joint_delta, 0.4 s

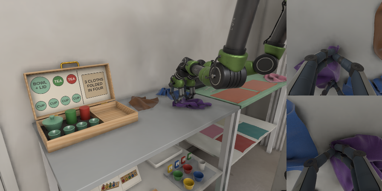R joints -16 6 82 -14 -50 -157, 553 -110 868, 0 1 -100, -100 4 0, 0, tips 0 -6 146, 12 9 146, -12 6 147. L joints -27 4 89 -25 -61 -139, 517 46 898, 1 0 -100, 99 15 1, 0, tips 0 4 145, 12 -6 146, -12 -7 147. Torso joints 768. Base. Camera -204 841 1290, 76 -57 -32, -60 -80 -1

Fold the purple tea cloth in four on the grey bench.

R491482576488434511500t500524486i500483492m500481490 L516511511526494451501t500477486i500518491m500518491 B500500500
